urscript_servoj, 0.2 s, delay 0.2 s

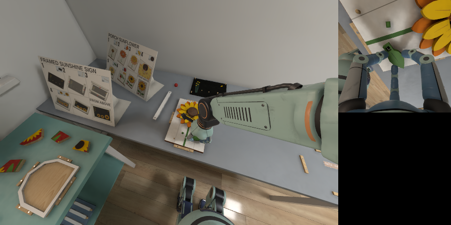R joints -29 3 127 -9 39 83, 302 171 43, 1 1 -100, 68 -74 0, 36, tips 0 -25 146, 23 13 147, -23 13 146. Torso joints 117. Base. Camera 58 233 574, 53 18 -83, 32 -95 0
servoj([-0.5104, 0.0498, 2.2186, -0.1602, 0.6786, 1.4516])
rq_move(191)
set_thumb([0.000, -0.025, 0.146])
set_index([0.023, 0.013, 0.147])
set_middle([-0.023, 0.013, 0.146])
set_torso([0.117])
set_base([0.000, 0.000, 0.0000])

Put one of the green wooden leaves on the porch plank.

servoj([-0.5086, 0.0631, 2.2249, -0.1639, 0.6587, 1.4545])
rq_move(217)
set_thumb([0.000, -0.021, 0.145])
set_index([0.015, 0.009, 0.143])
set_middle([-0.017, 0.012, 0.145])
